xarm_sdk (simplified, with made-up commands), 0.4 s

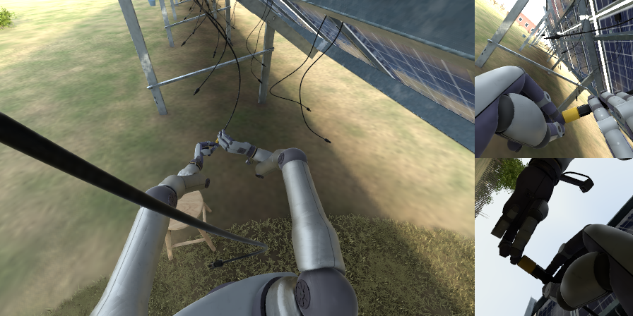R 736 -234 838, 94 26 22, -33 87 37, 9, tips 16 42 136, 24 68 139, 6 68 139, -13 62 134. L 740 -195 779, 23 -96 -18, -97 -21 -13, 0, tips 16 -46 137, 23 -57 138, 6 -54 137, -11 -28 78. Camera 44 -30 1444, 63 -26 -73, -38 -93 0
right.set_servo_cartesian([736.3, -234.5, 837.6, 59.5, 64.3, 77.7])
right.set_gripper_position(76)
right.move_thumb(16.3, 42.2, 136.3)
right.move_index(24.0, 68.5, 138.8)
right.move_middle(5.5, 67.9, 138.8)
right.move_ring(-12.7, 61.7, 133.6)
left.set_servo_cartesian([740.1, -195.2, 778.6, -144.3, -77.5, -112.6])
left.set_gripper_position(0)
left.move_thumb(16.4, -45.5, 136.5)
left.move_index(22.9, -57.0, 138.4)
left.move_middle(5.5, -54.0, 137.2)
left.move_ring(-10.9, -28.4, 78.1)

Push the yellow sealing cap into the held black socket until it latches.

right.set_servo_cartesian([739.1, -234.7, 831.1, 62.7, 64.4, 80.5])
right.set_gripper_position(0)
right.move_thumb(21.5, 77.1, 119.4)
right.move_index(21.9, 44.3, 128.8)
right.move_middle(5.5, 53.8, 132.7)
right.move_ring(-12.7, 56.5, 131.6)
left.set_servo_cartesian([733.9, -162.6, 762.1, -141.3, -77.7, -115.7])
left.move_thumb(15.7, -48.7, 135.5)
left.move_index(23.0, -54.1, 137.4)
left.move_middle(5.5, -53.9, 136.5)
left.move_ring(-10.9, -28.4, 78.3)
